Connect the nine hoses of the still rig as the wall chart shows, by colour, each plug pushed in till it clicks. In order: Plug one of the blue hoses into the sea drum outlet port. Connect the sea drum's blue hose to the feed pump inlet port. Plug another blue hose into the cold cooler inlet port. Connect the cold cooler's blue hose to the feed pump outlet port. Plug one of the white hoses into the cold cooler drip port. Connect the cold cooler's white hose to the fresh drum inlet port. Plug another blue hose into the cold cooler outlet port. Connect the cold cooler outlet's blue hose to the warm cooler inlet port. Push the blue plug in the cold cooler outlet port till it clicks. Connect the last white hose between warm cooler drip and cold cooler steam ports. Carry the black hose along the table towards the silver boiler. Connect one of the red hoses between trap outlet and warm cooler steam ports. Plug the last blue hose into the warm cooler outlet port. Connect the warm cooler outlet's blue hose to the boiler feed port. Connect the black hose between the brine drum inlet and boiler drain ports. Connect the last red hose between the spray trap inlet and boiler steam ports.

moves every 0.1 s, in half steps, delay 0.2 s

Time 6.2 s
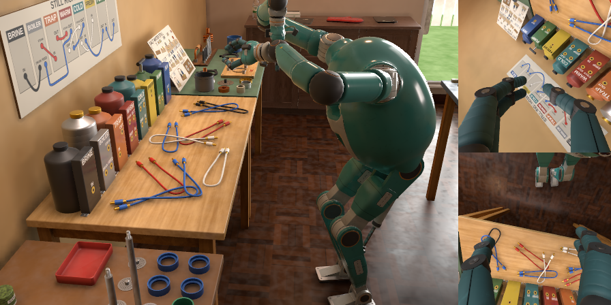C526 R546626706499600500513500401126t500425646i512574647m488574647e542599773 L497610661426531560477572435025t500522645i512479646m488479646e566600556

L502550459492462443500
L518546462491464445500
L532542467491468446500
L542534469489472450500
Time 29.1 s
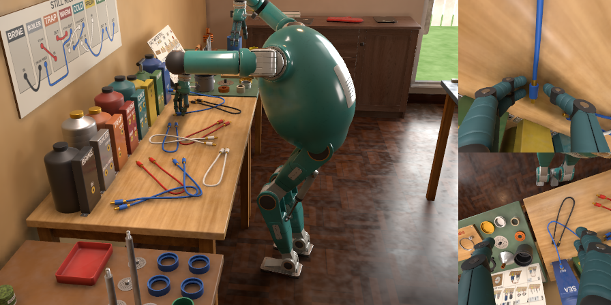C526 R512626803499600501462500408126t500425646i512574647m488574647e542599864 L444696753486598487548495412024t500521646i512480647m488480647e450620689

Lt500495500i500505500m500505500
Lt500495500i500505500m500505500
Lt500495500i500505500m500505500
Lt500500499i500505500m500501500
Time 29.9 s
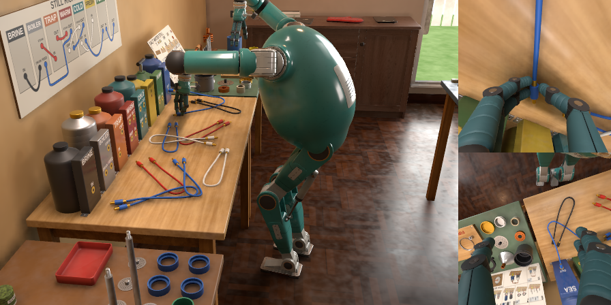C526 R512626803499600501462500408126t500425646i512574647m488574647e542599864 L444696753486598487548495412010t500515645i512489647m488486647e450620689

Lt500482492i500512495m500514495
Lt500487494i500508496m500510496
Lt500492497i500505498m500507498
Lt500495499i500503499m500505499
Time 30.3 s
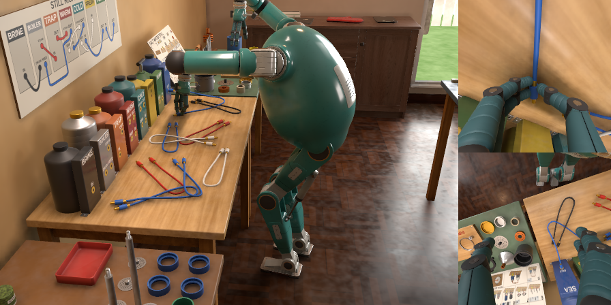C526 R512626803499600501462500408126t500425646i512574647m488574647e542599864 L444696753486598487548495412006t500512645i512489646m488487646e450620689

hold
Lm500505498
hold
hold
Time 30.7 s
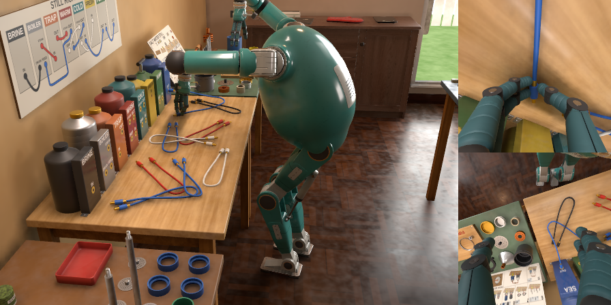C526 R512626803499600501462500408126t500425646i512574647m488574647e542599864 L444696753486598487548495412008t500513646i512488646m488487647e450620689

hold
hold
hold
L499456502t500495498i500503499
L500416500t500500499i500498500m500500499
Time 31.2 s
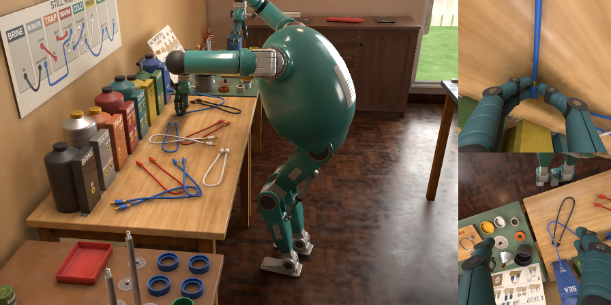C526 R512626803499600501462500408126t500425646i512574647m488574647e542599864 L444696753486598487548495412008t500513646i512488646m488487647e450620689

L500434500t500510501i500491501m500492501
L502478501t500513501i500489501m500488501
Lm500491501
Li500495500
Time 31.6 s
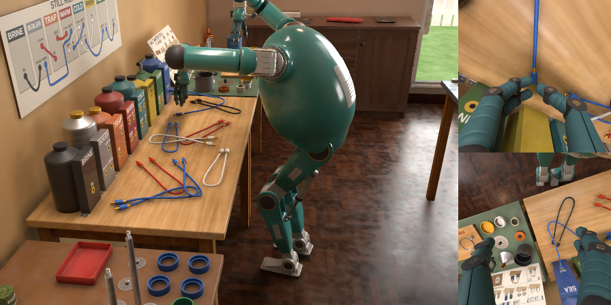C526 R512626803499600501462500408126t500425646i512574647m488574647e542599864 L444685753486598487548495412007t500512645i512488646m488488646e450614687

Lt500502500
hold
hold
hold
hold
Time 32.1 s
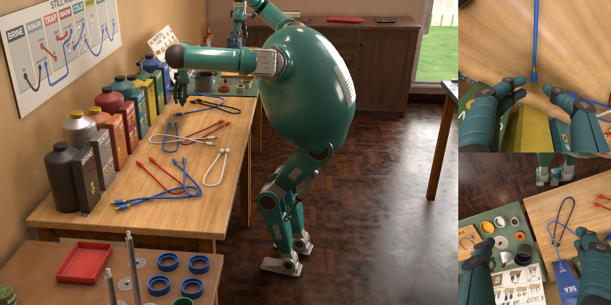C526 R512626803499600501462500408126t500425646i512574647m488574647e542599864 L444684753486598487548495412026t500522645i512479647m488479647e450614687

L499512497502496496500
L499526497506494492500
L497540496509494487500
L499548497510494485500
L498544499507496490500
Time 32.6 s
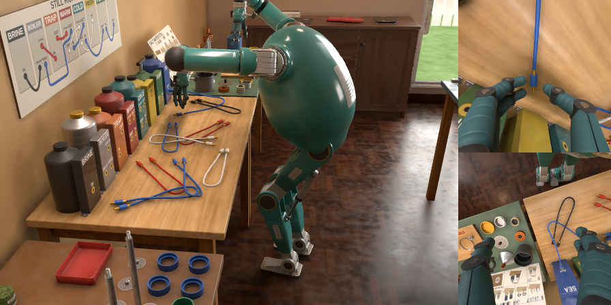C526 R512626803499600501462500408126t500425646i512574647m488574647e542599864 L444689753492599490551495414026t500522645i512479647m488479647e450617685

L500530500e500512500
L500516500
L500506500
hold
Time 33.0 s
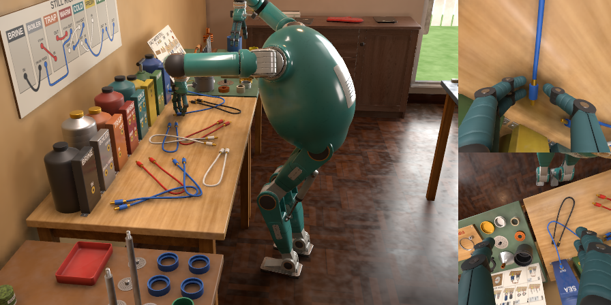C526 R512626803499600501462500408126t500425646i512574647m488574647e542599864 L444696753497600493552495415026t500522645i512479647m488479647e450621684

L500502500
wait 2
L501502498
L501506498
L500508500
L500500500
Li500499501
hold
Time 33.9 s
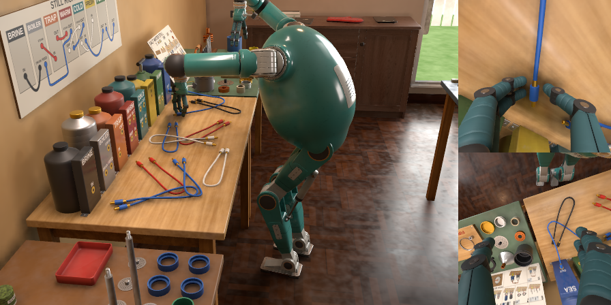C526 R512626803499600501462500408126t500425646i512574647m488574647e542599864 L444697753497600493552496415026t500522645i512479646m488479647e450622684

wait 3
Lt500495500i500505500m500505500
L500502500
Lt500495500m500505500
Lt500495500i500505500m500505500
L501502498t500495500i500505500m500505500
